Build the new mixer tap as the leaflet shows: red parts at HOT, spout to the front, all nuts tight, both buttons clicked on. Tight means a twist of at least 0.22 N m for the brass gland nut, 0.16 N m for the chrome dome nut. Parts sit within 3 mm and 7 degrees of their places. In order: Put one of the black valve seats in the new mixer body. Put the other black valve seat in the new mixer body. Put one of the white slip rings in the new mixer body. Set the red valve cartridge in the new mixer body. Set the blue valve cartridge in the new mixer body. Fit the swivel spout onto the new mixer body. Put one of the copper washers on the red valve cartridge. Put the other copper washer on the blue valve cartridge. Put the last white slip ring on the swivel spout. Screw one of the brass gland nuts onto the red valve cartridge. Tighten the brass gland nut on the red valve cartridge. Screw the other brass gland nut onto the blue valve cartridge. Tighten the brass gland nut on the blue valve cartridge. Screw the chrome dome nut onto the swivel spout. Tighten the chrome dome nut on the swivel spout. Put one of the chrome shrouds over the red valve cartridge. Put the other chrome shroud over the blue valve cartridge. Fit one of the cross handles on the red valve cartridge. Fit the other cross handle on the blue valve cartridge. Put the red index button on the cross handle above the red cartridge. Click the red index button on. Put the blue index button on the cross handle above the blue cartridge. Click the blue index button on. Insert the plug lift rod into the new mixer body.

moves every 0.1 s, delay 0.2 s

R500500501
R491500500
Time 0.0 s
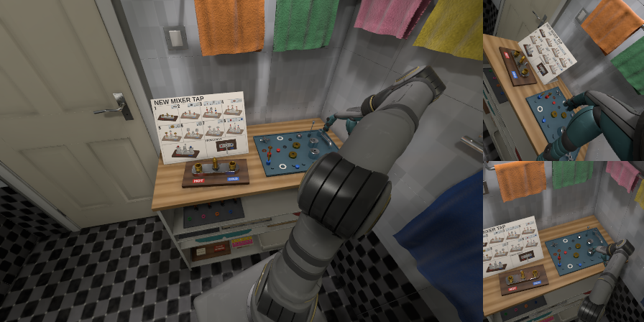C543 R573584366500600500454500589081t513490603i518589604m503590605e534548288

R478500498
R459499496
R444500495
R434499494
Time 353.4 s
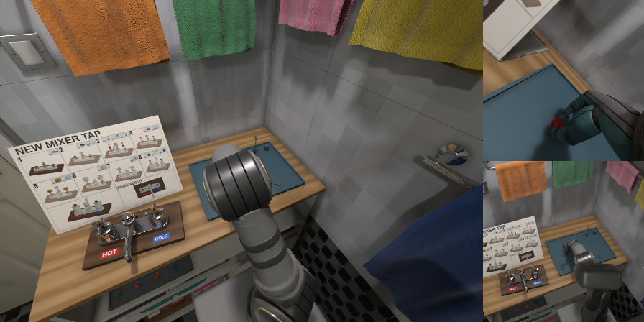C543 R480648382500600500461500592005t512527604i513553605m506536557e501554297

R500491501500499500500
R500474500500496500500m500500498
R490460492500492500500
R473454477500487500500
R454458462499483500500m500501499
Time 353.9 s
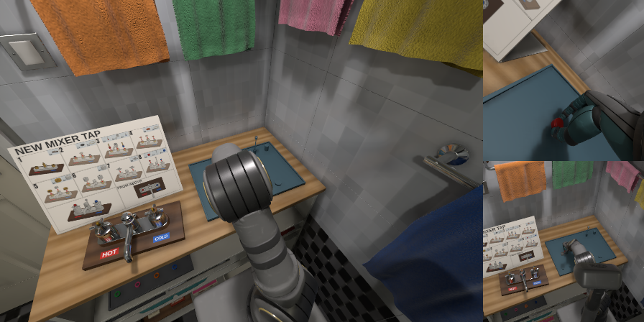C543 R479646382500600500460500592005t512527604i513553605m506536555e502554296

R441467451499481500500e516489467
R435474446499481500500
R433478445500481500500
R433479444500480500500
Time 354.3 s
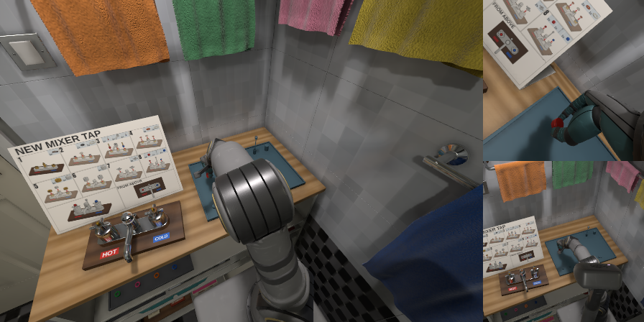C543 R466631370500600500443500582006t512527604i513553605m506537553e508549284

R433480444500480500500
R433480443499480500500
R432479444499480500500
R433479444499480500500e482504487
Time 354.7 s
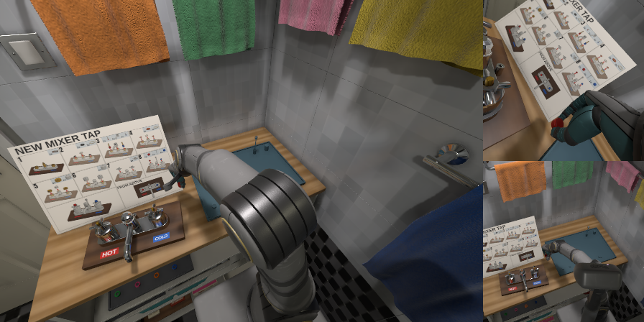C543 R444625352500600500427500568006t512527604i513553605m506537553e510547279

R433479444500480500500
R434481445500481501500
R436482447500482501500
R441488455499484501500
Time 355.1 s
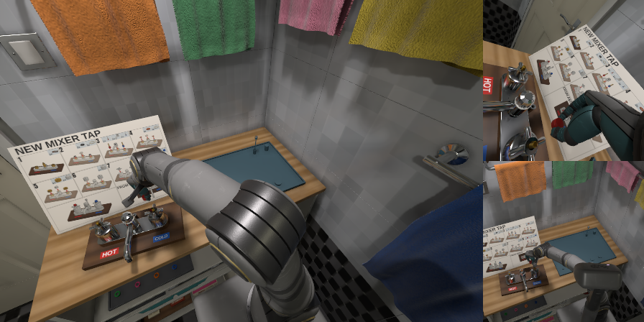C543 R423618334501600500414501551006t512527604i513553605m506537553e504549275

R448495465499487500500
R460503479499491500500
R474509493
R487510502500498501500
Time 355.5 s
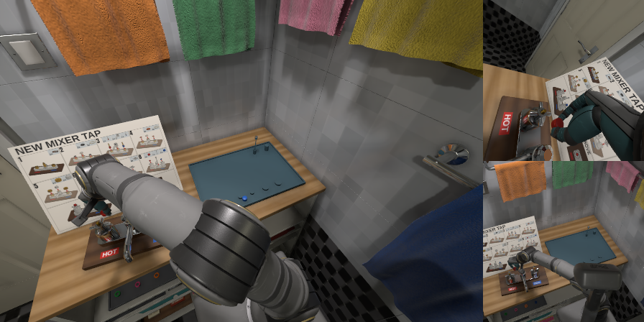C543 R406614320501600500407501537006t512527604i513553605m506537553e496552273

hold
R499503503
hold
hold
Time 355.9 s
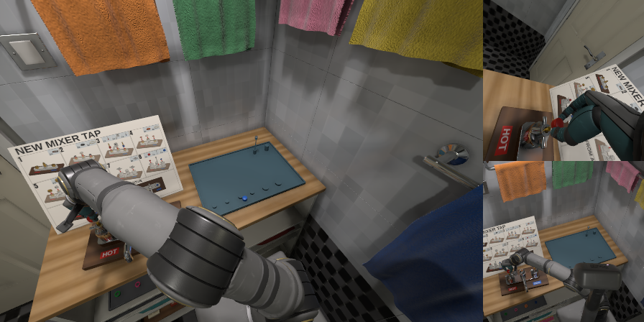C543 R399617318501600500405501532006t512527604i513553605m506537553e491556273

hold
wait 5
R502505502t502511497
R502511502
R502514502
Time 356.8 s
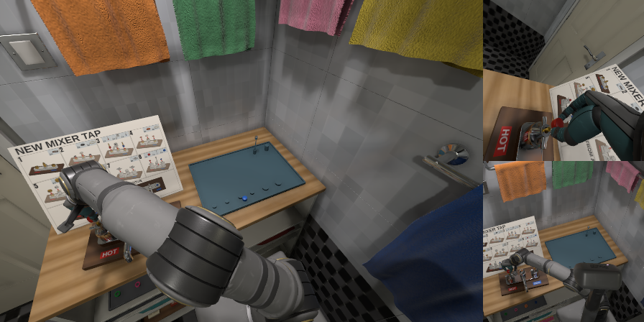C543 R399618318500600500405500532006t512527604i513553605m506537553e491556273

R501513501
R501509501
R501506500
R501504501
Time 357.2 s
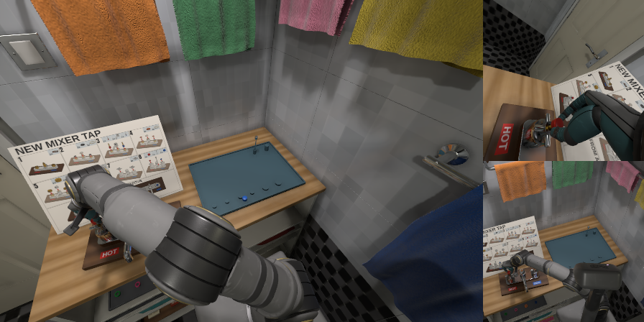C543 R399622319500600500405500533006t513526605i513552605m506537553e490556274

R501503501
R501504501
R501505501e497503497
R501506501e496503497
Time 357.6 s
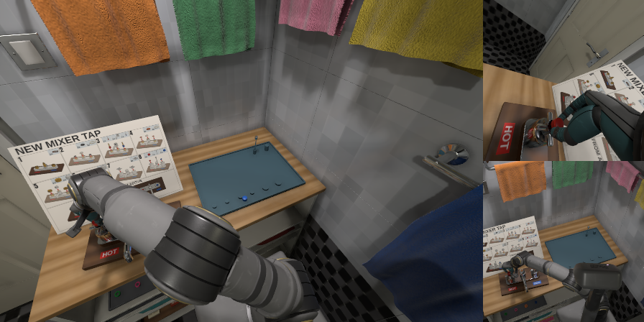C543 R399623319500600500405500532006t513526605i513552605m506537553e490556274

hold
R501502500
hold
hold
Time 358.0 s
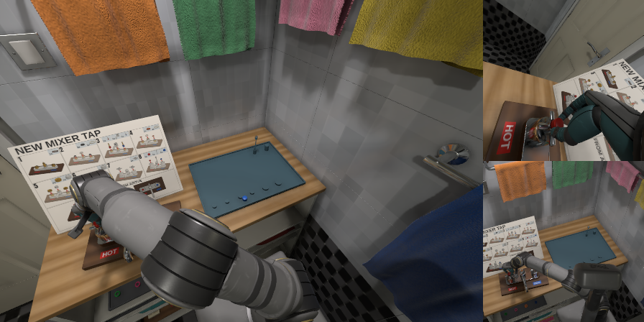C543 R399625319500600500405500532006t513527605i513552605m506537553e489557273

R501500501t501509498i501492498
R501499501t500503499i500497499
R501498501t500499500i500501500
R501497501t500499500i500501500
R500494501t500498500i500501500
R500491501t500498500i500502500
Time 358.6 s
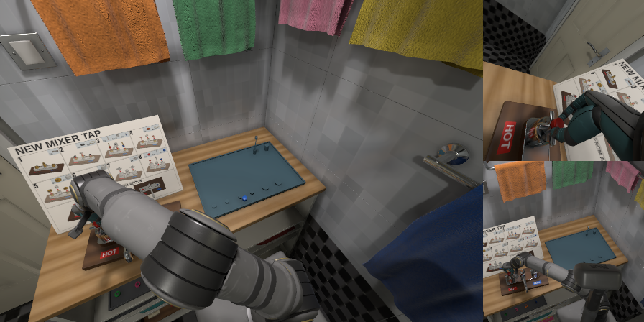C543 R399624319500600500405500532008t513525605i513554605m506537553e489557273

R499489501
R499490501t500498500i500501500m500500501
R500493500m500499505
Rm500500505
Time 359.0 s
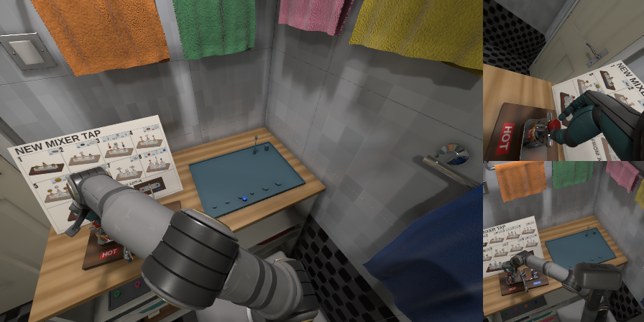C543 R399622319500600500405500532011t513523605i513556605m506537553e489556273

Rm499500505
Rm499501503
Rm500501503
Rm500500502
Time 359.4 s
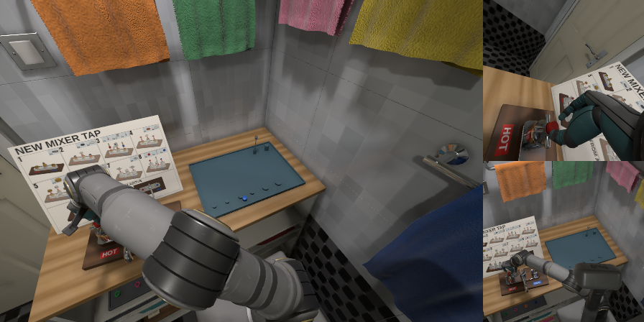C543 R399621319500600500405500533012t512522605i513556605m505537559e489556273

Rt500506500i500495500m500499503
hold
Rt500506500i500495500
Rt500505500i501494500
Rt500505500i501494500
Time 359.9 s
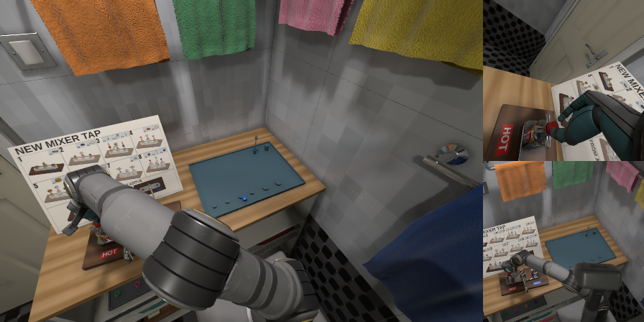C543 R399621319500600500405500532004t513528605i513552606m505536562e489556273

Rt500505500i501494500
Rt500505500i501494500
Rt500504500
R501501501t501505498i501494498m500500499
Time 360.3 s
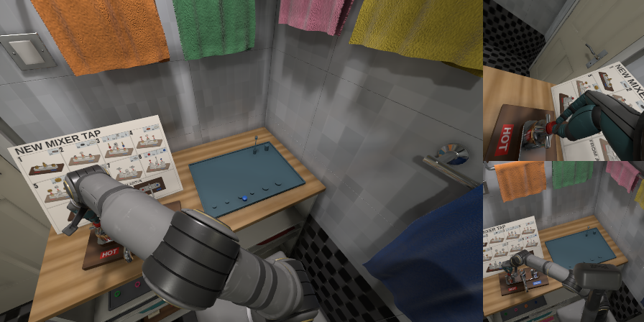C543 R399621319500600500405500532000t513532605i514546606m505536562e489556273

R501505501t501510496i501490496m500500498
R501508501t501509497i501491497m500500497
R501509501t500505499i500496499m500500497
R501512501t501507498i501494498m500500497
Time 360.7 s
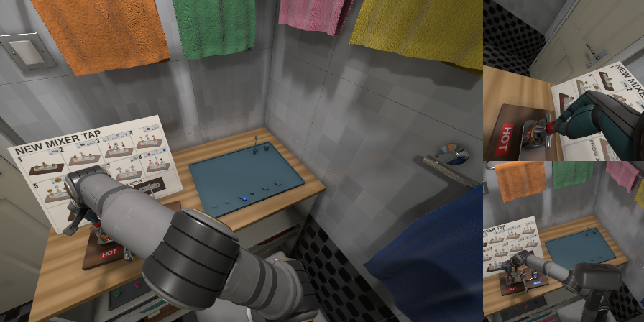C543 R399621319500600500405500532000t513535604i514543605m505536561e489556273

R500514501t501511496i502490496m500500497
R501515501t501513496i502489496
R501514501m500500497
Rt501513495
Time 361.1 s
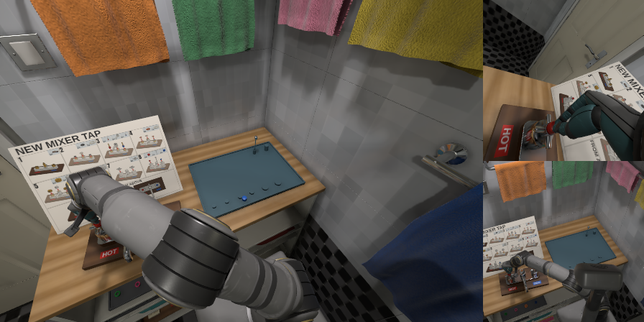C543 R398622319499600500405499533000t513534605i514542605m505536557e489556273

Rt500508498i500495498m500501498
Rt500507498m500501501
Rt500504499i500498499m500500503
Rt500502499i500500501m500500504
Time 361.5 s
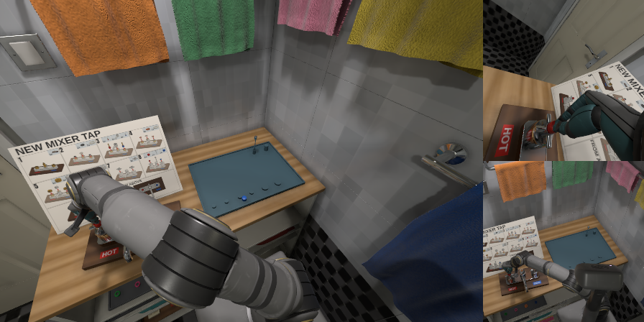C543 R398622319499600500405499533000t512535605i514542605m505537555e488557274

R500511502t500498500i499504501m500500503
R501507502500501499500t500490500i499512501m500500504
R506496503500505499500t501485500i499517500m500500504
R514485506500510499500t500484500i499518500
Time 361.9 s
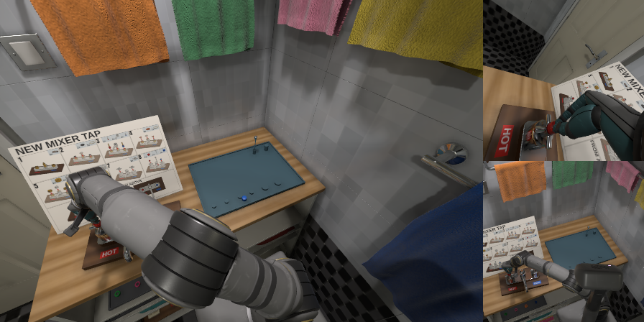C543 R398622319499600500405499533000t513533605i514544605m505537559e488557273

R535480513500519500500t500489499i499516499
R557483521500528500500t500495500i500506500
R574494527500534500500t500499500i500501500e545480484
R581502529499537500500i500498500e543484482
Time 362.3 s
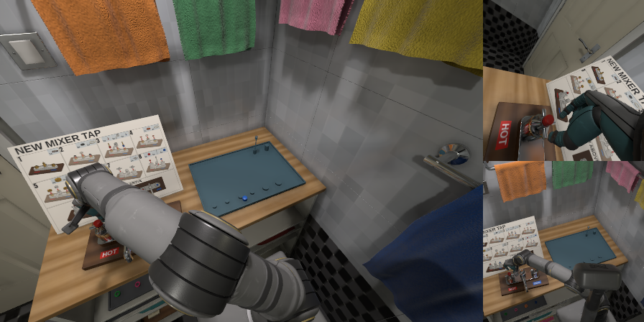C543 R407617322500600500412500548020t513518604i513563605m505537562e496553270

R583506530499537500500e535491475
R584507530499538500500e523499467
R584505530500538499500e511506461
R584504530501538499500e503509461
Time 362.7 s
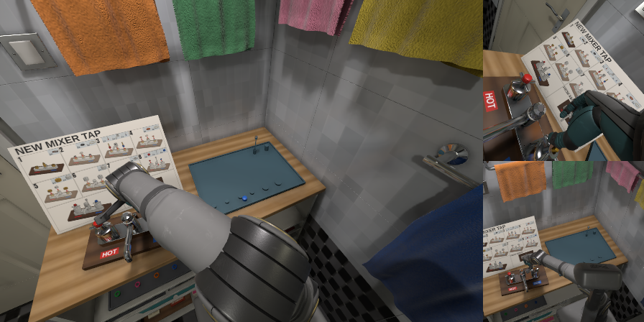C543 R432619331499600499438500579019t513518605i513561605m505537562e508549264

R584503530501538499500e503508470
R585504530500538500500e505504482
R585504530500538500500e504502492
R585505530500538499500e498502497
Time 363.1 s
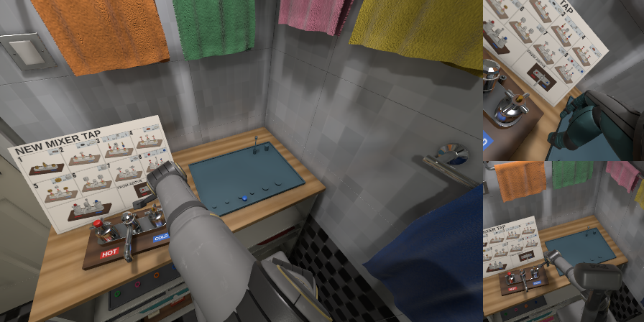C543 R459620341499600500475500597019t513518605i513561605m505537562e510551254

R584506530500538499500e489503501
R583509530500538499500e482503508
R576517528500536499500e477502516
R566527524500534499500e474501525
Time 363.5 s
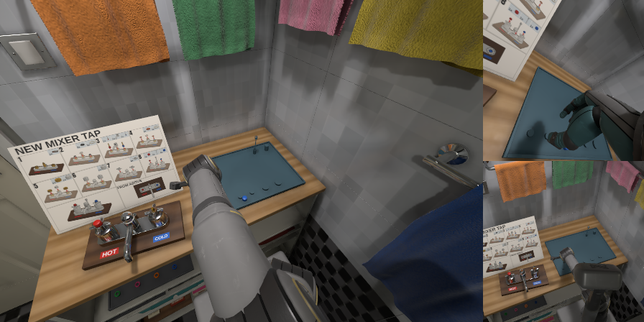C543 R485622351499600499517501599019t513518605i513561605m505537562e508551254

R547536517500528499500e474501529
R530539511501521499500e476502529
R517534507e483502523
R511525505
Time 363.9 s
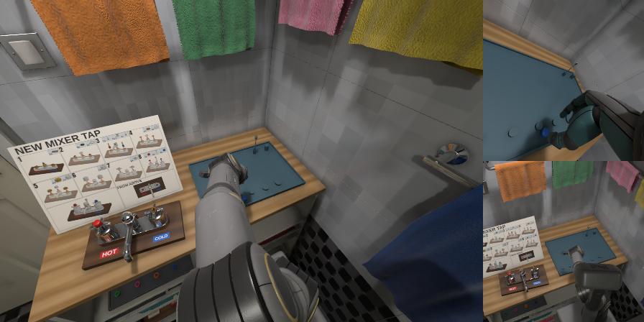C543 R502632357499600500548501588019t513518605i513561605m505537562e501552262

R507514503500502500500
R504507502
hold
hold
